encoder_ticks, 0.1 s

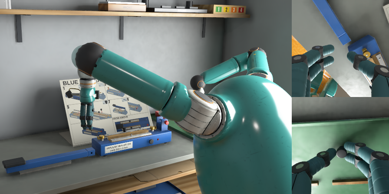R joints 113 94 -106 129 92 -67 74, 379 -316 25, 0 -2 -100, 95 -31 1, 14, tips 0 -16 145, 12 15 147, -12 15 147. L joints 133 65 -110 91 -62 77 -11, 534 216 151, 0 0 -100, 58 -81 0, 23, tips 0 21 145, 12 -19 147, -12 -19 147. Torso joints 433. Base. Camera -426 1056 578, 61 -75 -24, -77 -64 2
3332,3120,841,3513,3091,1284,2886,14,0,-16,145,12,15,147,-12,15,147,3560,2793,792,3083,1342,2919,1924,23,0,21,145,12,-19,147,-12,-19,147,433,0,0,2048

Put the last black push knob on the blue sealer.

3332,3120,841,3513,3091,1284,2886,0,0,-14,145,12,9,147,-12,10,147,3560,2793,792,3083,1342,2919,1924,23,0,20,146,12,-19,147,-12,-19,147,433,0,0,2048
